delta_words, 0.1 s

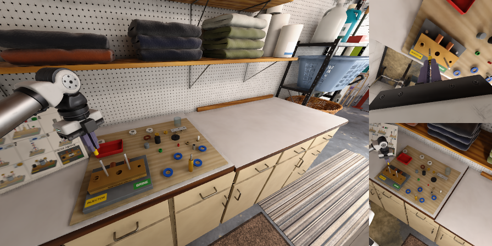R -321 293 330, 1 100 1, 36 -1 93, 6. Base. Camera 506, 0 51 86, 100 0 0

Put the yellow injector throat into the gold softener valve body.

R left 22 down 26 near 17 tipaway 0 close 6 B500500500
